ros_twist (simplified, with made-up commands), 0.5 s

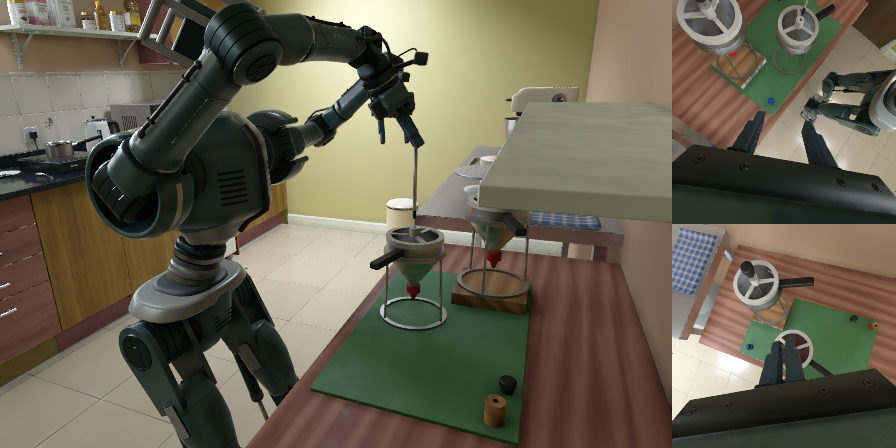R 430 150 398, 45 27 -85, 51 -86 0, 6. L 304 415 363, 21 -43 -88, -90 -44 0, 52. Base. Camera 669 -773 533, -40 86 -31, 91 41 -3

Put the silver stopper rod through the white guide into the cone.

right_twist: {linear: {x: 0.005, y: -0.002, z: -0.026}, angular: {x: 0.00, y: 0.00, z: 0.00}}
right_gripper: {position: 0.004}
left_twist: {linear: {x: 0.000, y: 0.000, z: 0.000}, angular: {x: 0.00, y: 0.00, z: 0.00}}
left_gripper: {position: 0.052}
cmd_vel: {linear: {x: 0.000, y: 0.000}, angular: {z: 0.000}}
